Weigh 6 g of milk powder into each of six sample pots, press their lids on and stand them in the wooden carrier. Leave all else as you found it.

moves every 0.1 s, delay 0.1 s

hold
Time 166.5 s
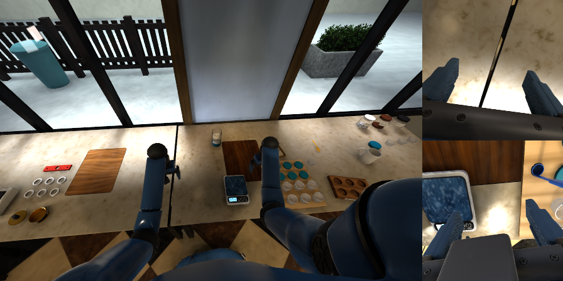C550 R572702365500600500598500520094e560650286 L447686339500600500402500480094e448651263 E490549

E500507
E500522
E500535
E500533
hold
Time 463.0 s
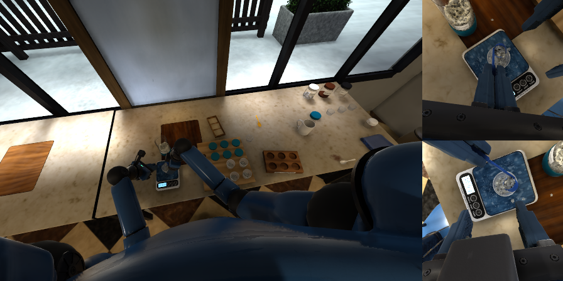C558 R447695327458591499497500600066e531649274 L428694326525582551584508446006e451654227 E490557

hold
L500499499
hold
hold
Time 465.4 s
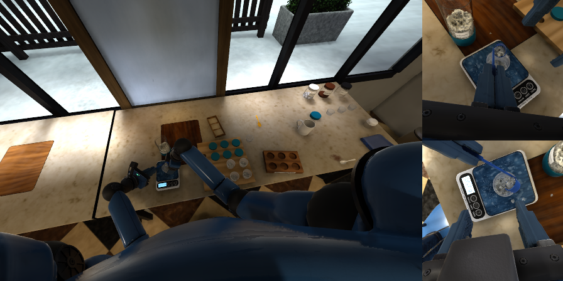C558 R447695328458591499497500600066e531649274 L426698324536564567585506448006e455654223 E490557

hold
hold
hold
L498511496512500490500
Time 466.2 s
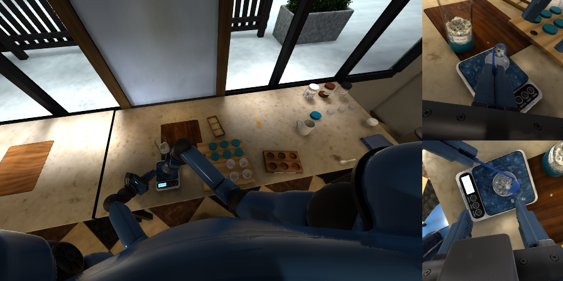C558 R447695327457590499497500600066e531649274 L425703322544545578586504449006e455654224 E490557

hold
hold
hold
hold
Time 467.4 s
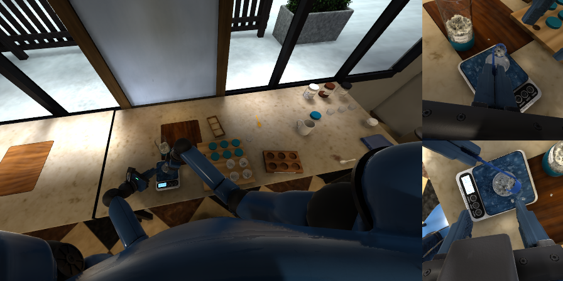C558 R447695327457590499497500600066e531649274 L425701323543550575585504448006e455654224 E490557

L499497500498499502500
L502489503488500509500
L503492502492500506500
L502497500
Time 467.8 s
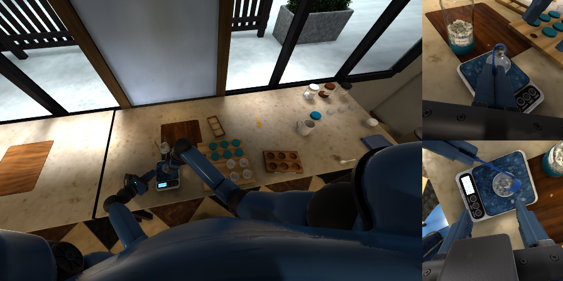C558 R447695327458591499497500600066e531649274 L425702322544544578586504449006e455654225 E490557

hold
hold
hold
hold
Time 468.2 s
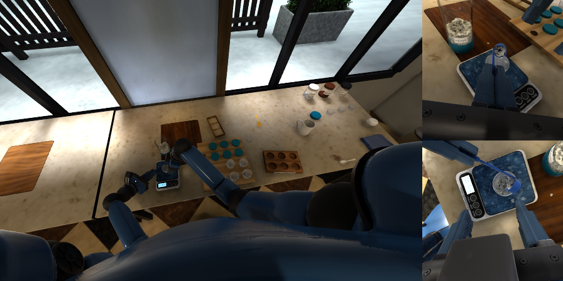C558 R447695327458591499497500600066e531649274 L425702323544546577586504449006e455654224 E490557

hold
hold
L501496501496500503500
L501493502492500507500
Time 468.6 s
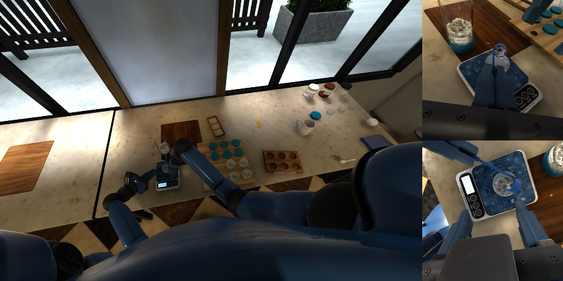C558 R447695327457591499497500600066e531649274 L425702323544546577586504449006e455654225 E490557

L502490503489500509500
L504489504487500510500
L504488505486500511500
L504487506486500511500
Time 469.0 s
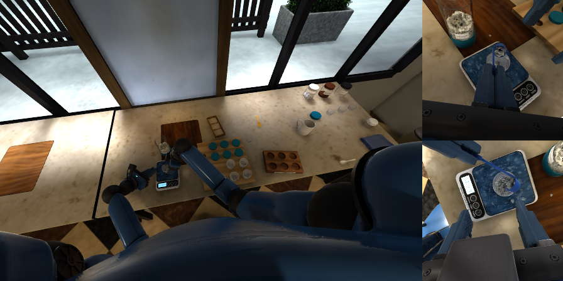C558 R447695327458591499497500600066e531649274 L426698324537563568585506448006e455654223 E490557

L503487507487500510500
L502485509489500508500
L498476516492500506500
L494467524494500505500
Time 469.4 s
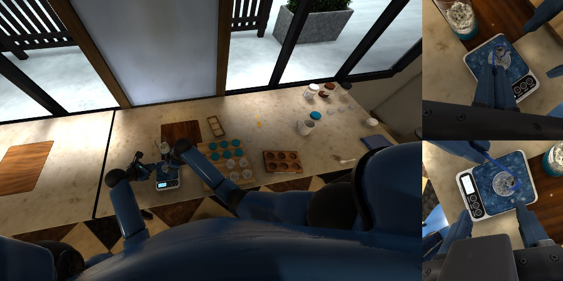C558 R447695327458591499497500600066e531649274 L427693327527579555584508447006e451654227 E490557

L492462529495501504500
L492461531495501503500
L491468536494500504500
L491477542493500506500
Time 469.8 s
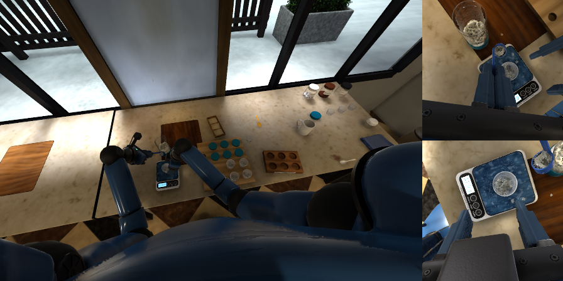C558 R447695327458591499497500600066e531649274 L424676339521586547583509446006e443653244 E490557

L492487545492500506500
L493495544493500506500
L494499534495500505500
L496500521497500503500
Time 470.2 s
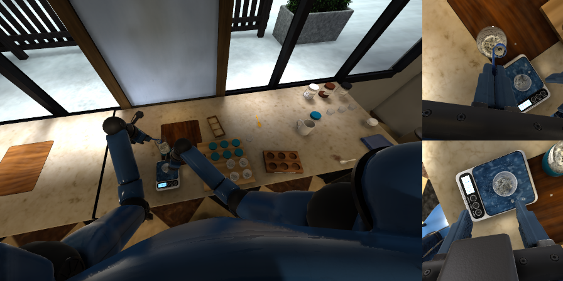C558 R447695327458591499497500600066e531649274 L420670358514592536583509444006e436646267 E490557

L498500509
L499499502
hold
hold
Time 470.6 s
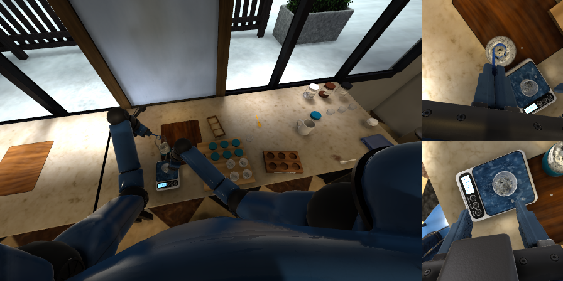C558 R447695327458591499497500600066e531649274 L418670364511594533582510444006e435643273 E490557

hold
hold
R497505502500502499500
R492511505499504498500
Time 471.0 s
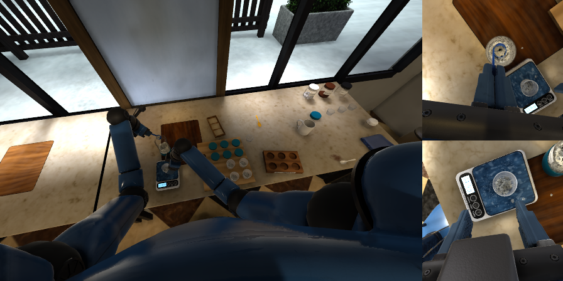C558 R447695327458591499497500600066e531649274 L418670364511594533582510444006e435643273 E490557

R484520510499508496500
R479528514500510495500
R480530513500509495500 L500500500
R484528509500507496500
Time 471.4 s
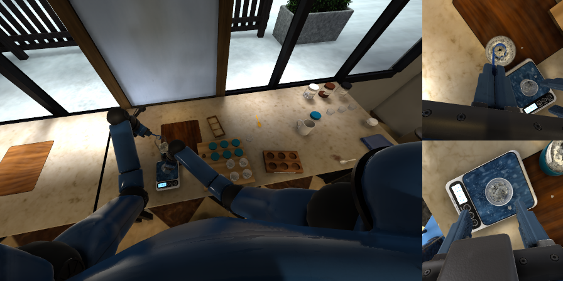C558 R441703332463593503508500600066e524645278 L418670364511594533582510444006e435643273 E490557

R487525506500504498500
R490523503
R493519501
R495514500
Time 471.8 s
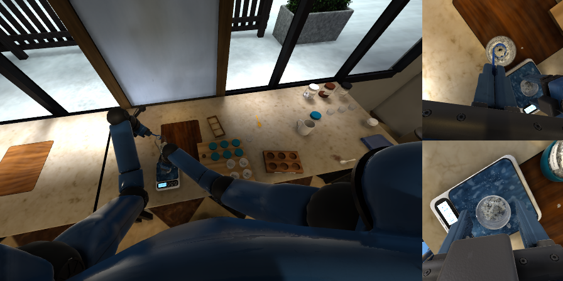C558 R435715334466594504514501599066e515639283 L418670364511594533582510444006e435643273 E490557

R498508500
hold
hold
R500499500500500500496
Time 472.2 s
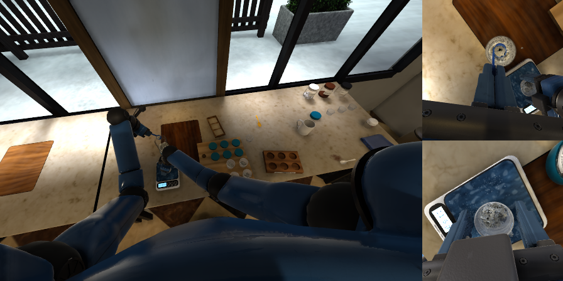C558 R433719334466594505514500599066e512637285 L418670364511594533582510444006e435643273 E490557

hold
hold
hold
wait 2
R501500500500500500496
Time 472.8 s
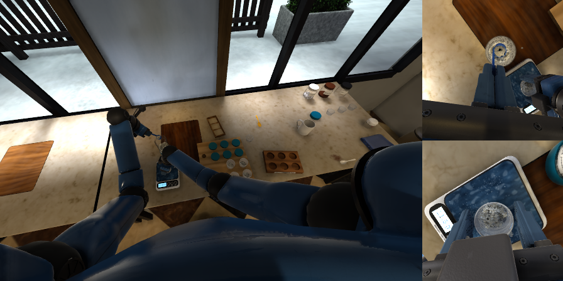C558 R433719334466594505514500599062e512637285 L418670364511594533582510444006e435643273 E490557

hold
R500500500500501500496
hold
R500499500501500500496
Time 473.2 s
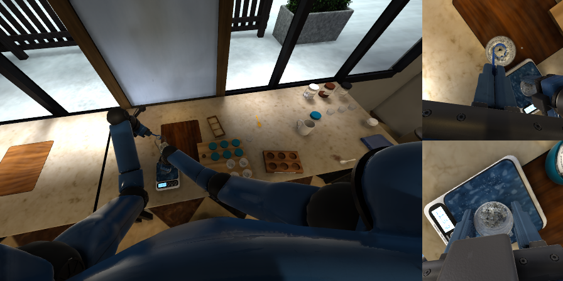C558 R433719335466594505515500599054e512637285 L418670364511594533582510444006e435643273 E490557

hold
R500500499500500500496
hold
hold
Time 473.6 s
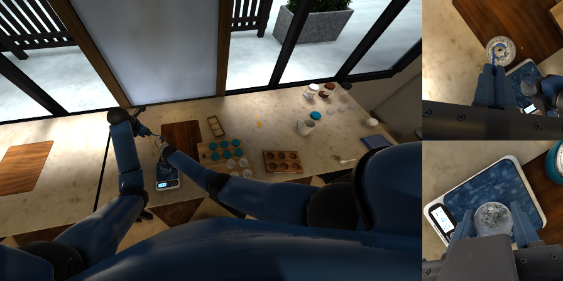C558 R433719335466594505515500599052e513637285 L418670364511594533582510444006e435643273 E490557

hold
R500492500
R502484500
R514479501500502500500
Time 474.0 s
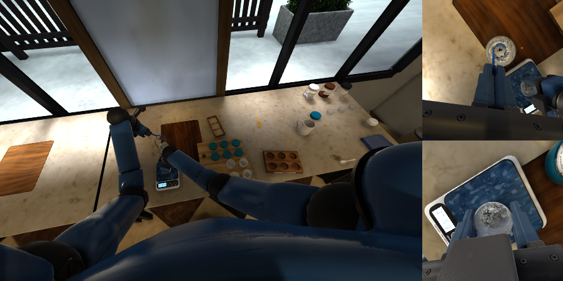C558 R433718334466594505515500599051e513638284 L418670364511594533582510444006e435643273 E490557

R529479502500505500500
R542486503500507500500
R550495503500508500500
R552499503500508500500
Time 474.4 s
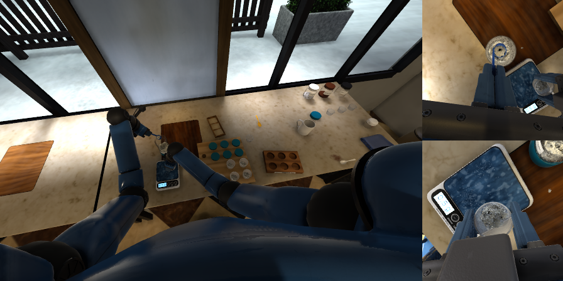C558 R442710335466594507520500598051e524645279 L418670364511594533582510444006e435643273 E490557

R552500503500508500500
R552500503500508500500
R551500503500508499500
R551499503500509499500
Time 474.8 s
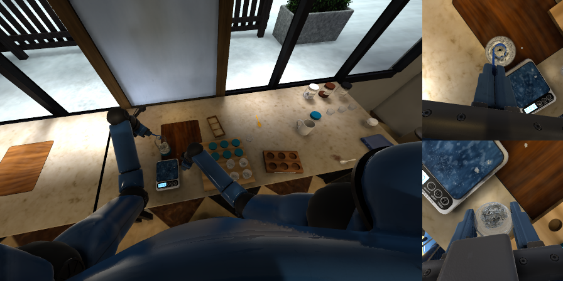C558 R464709337467594511532500595051e539651270 L418670364511594533582510444006e435643273 E490557

R552499504500509500500
R552500504500508500500
R551500503500508499500
R550500503500508499500
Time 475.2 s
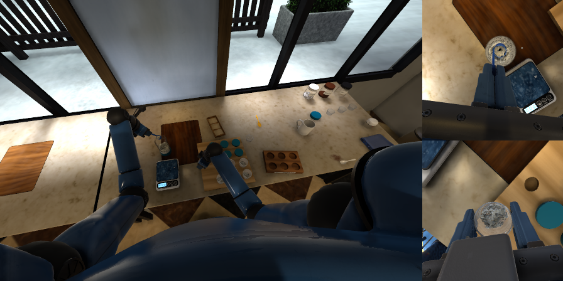C558 R487709339469594515544500590051e549654261 L418670364511594533582510444006e435643273 E490557

R547502503500508500500
R532513502500506500500
R516524501
R506528500
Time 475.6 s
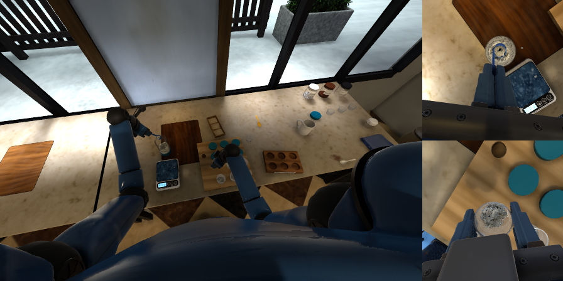C558 R509711341471594519555501584051e553654255 L418670364511594533582510444006e435643273 E490557

R501525500
R499517500
R500509500
R500503500
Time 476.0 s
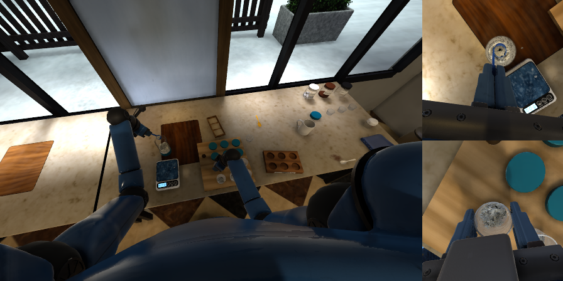C558 R511721341471594519555500584051e553654255 L418670364511594533582510444006e435643273 E490557

hold
hold
R500500500
hold
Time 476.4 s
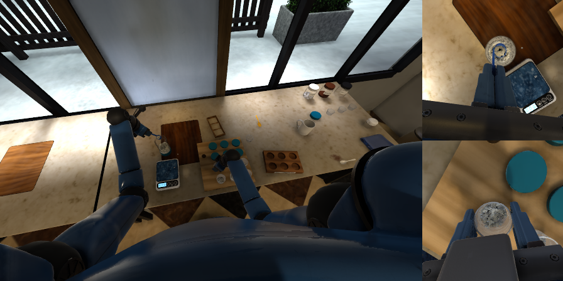C558 R511723341471594519555500584051e553654255 L418670364511594533582510444006e435643273 E490557

hold
R500500500500500500515
hold
hold
hold
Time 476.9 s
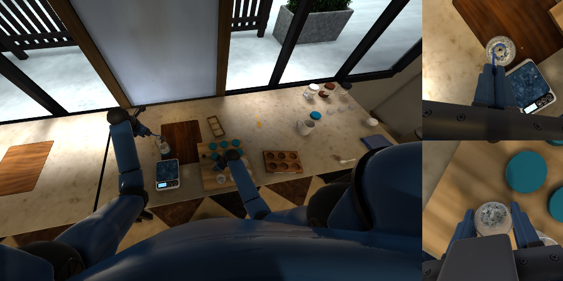C558 R511723341471594519555500584053e553654256 L418670364511594533582510444006e435643273 E490557

hold
hold
R500498500
R500491500
R501483499
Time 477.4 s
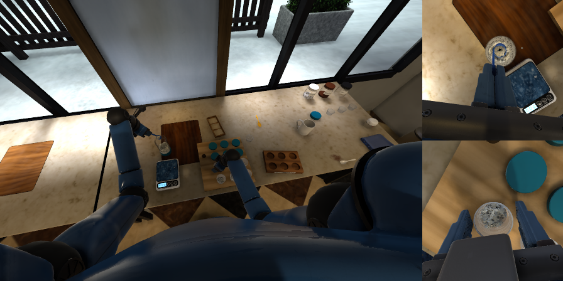C558 R510723341471594519555500584066e553654256 L418670364511594533582510444006e435643273 E490557

R503470498
R506459496
R515455492
R523458490500501500528
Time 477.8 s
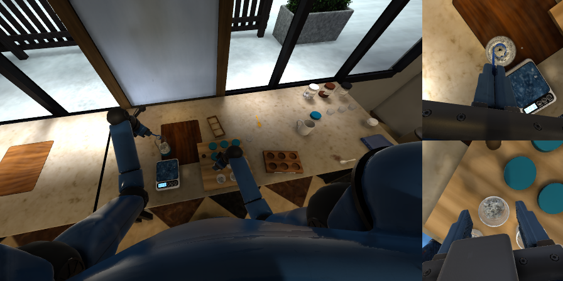C558 R512710340471594519555500584066e554654253 L418670364511594533582510444006e435643273 E490557

R530463497502505501500
R534468507504510503500
R538472514506513504500
R540474520507514505500
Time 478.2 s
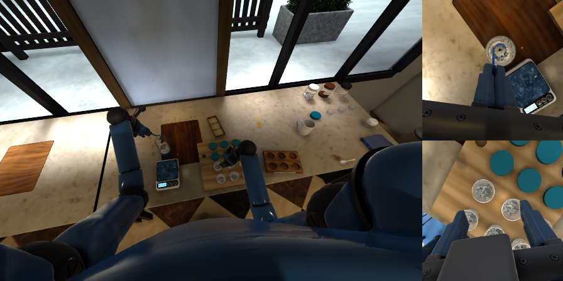C558 R524693340471592524561499579086e555654248 L418670364511594533582510444006e435643273 E490557

R542475522507515505500
R542474522507515504500
R542474521507515504500
R541474521507515505500
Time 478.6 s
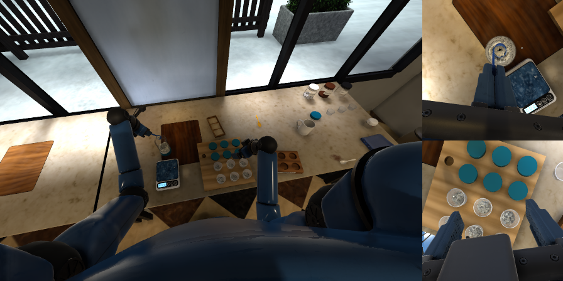C558 R540683348470588538576497565094e554654249 L418670364511594533582510444006e435643273 E490557

R542474521506515505500
R542474522506515504500
R541475521507514504500
R538477519507513504500
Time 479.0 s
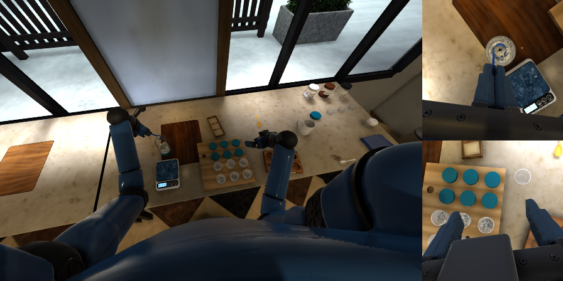C558 R561670359475580554590498544094e556654256 L418670364511594533582510444006e435643273 E490557

R529482514505510503500
R519488508503507501500
R508494504
R502498501501501500500
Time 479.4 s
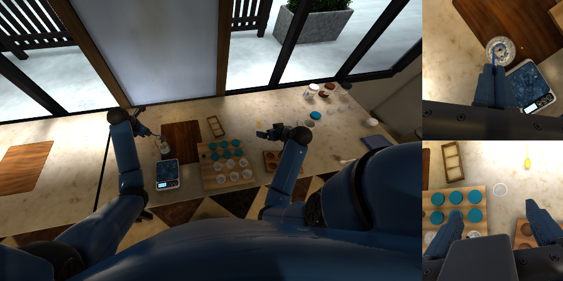C558 R574662365480575564596500529094e558654261 L418670364511594533582510444006e435643273 E490557

hold
hold
R493505497499498499496
R485511494497495498500
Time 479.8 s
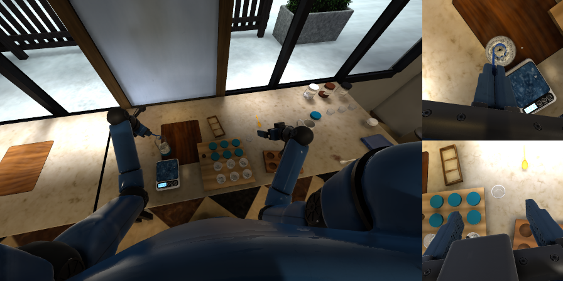C558 R574662366481574564596500528094e558654262 L418670364511594533582510444006e435643273 E490557

R475519489496492497500
R465526485495489497500
R459530482494487496496
R459531481493486496500
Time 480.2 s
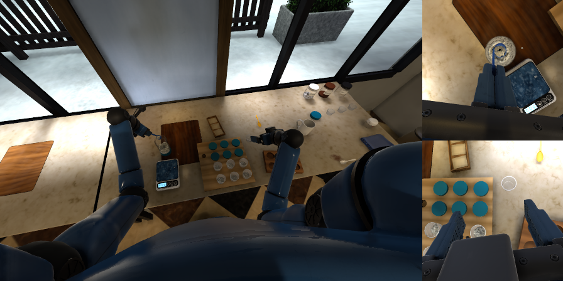C558 R564670361477578558592498539090e556654256 L418670364511594533582510444006e435643273 E490557

R459531482494486496496
R459531482494486496500
R459531482493486496496
R460531482493487496500
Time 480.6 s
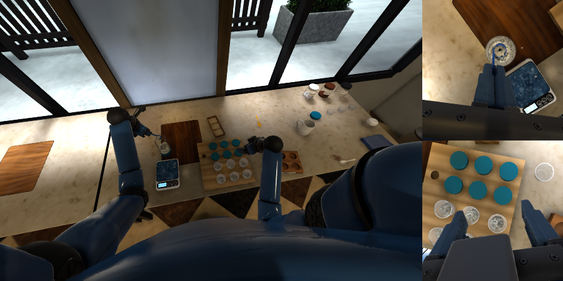C558 R546684353472585544581496558082e554654250 L418670364511594533582510444006e435643273 E490557

R460531481494487496496
R460531481494486496500
R461529482494486496496
R464527484494488496500
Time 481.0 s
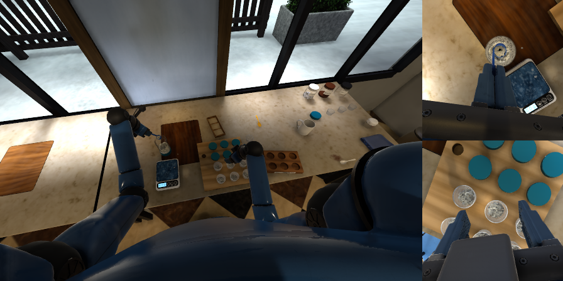C558 R528698344471591530567498574074e555654248 L418670364511594533582510444006e435643273 E490557

R472521488496491497496
R482513492497494499500
R492506496498497500500
R498501498
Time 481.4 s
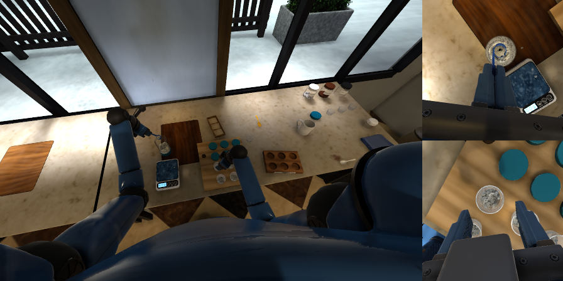C558 R516708339472594519556500583066e555654250 L418670364511594533582510444006e435643273 E490557

hold
hold
R498507502
R495516504
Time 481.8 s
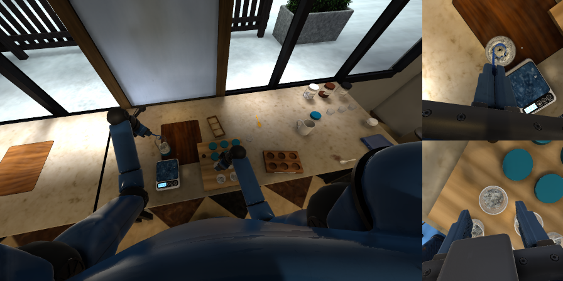C558 R515708338472594519555500583066e555654251 L418670364511594533582510444006e435643273 E490557

R493523505
R492527505
R493524504
R494518503
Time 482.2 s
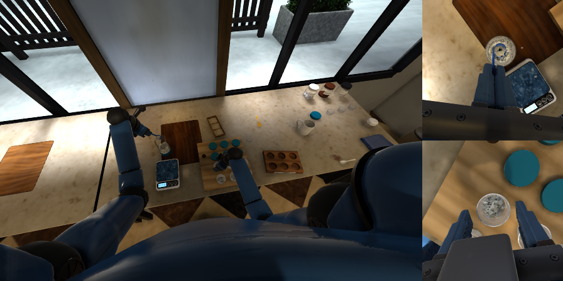C558 R512718340472594518555500583066e554654254 L418670364511594533582510444006e435643273 E490557

R497509502
hold
hold
R500500500500500500496
R500500500
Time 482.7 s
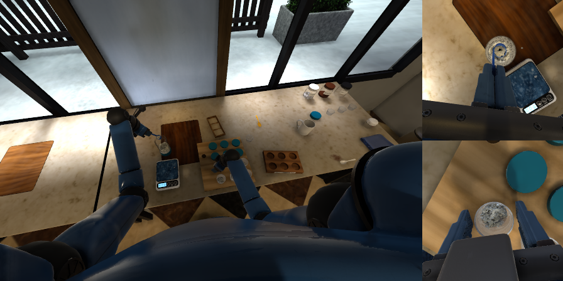C558 R510723341471594519555500583066e553654256 L418670364511594533582510444006e435643273 E490557

hold
hold
R500500499500500500496
hold
R500499500500500500496
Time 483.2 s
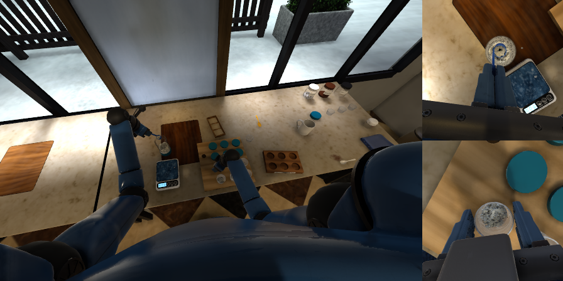C558 R510723341472594519555500583058e553654256 L418670364511594533582510444006e435643273 E490557

hold
R500500500500500500496
hold
R500500500500500500496
